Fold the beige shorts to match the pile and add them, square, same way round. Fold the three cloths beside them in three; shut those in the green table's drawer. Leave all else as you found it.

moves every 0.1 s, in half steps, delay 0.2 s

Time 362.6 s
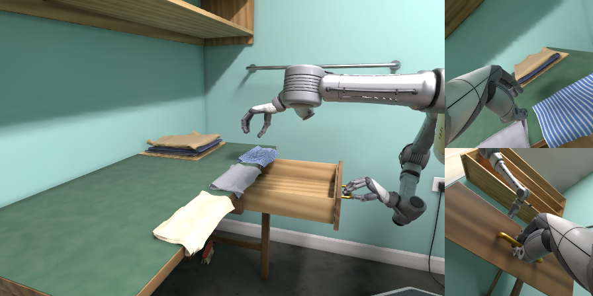C514 R621618525412534534468406512000t517544633i525557636m507550632r489555631e716596574 L530560550472595512587531462038t514476634i525422635m506422635r489421631e552509446

Rt498487501i500511500m499512502r500509499
Rt498487501i499511500m499516503r500510500
Rt498489500i500509500m499515502r500512501
Rt499494500i500506500r500510501
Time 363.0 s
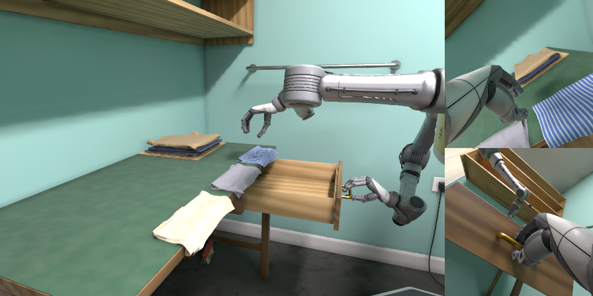C514 R621618525412534534468406512015t516533634i525568635m507562633r489564630e716596574 L530560550472595512587531462038t514476634i525422635m506422635r489421631e552510446

Rt500498500
hold
hold
R517496493
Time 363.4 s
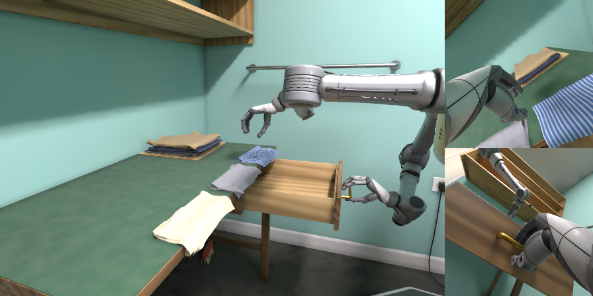C514 R621618525412534534468406512033t515526634i525575635m507575635r489575631e716596574 L529560550472595512587531462038t514476634i525422635m506422635r489421631e552510446

R534492486
R548480478499500498500 L503498498501500502500
R551464479498500497500
R540444487496500491500e529482516 L508504494503500508500
R522426499495500486500e520476525 L516510491505500511500
